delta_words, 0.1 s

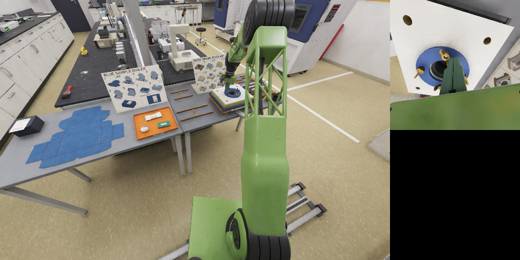R 254 587 936, 0 100 0, -77 0 64, 0. Base. Head 5 49. Camera 704, 0 75 66, 100 0 0

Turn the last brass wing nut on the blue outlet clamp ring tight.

R right 22 down 1 near 14 tipaway 0 B500500500
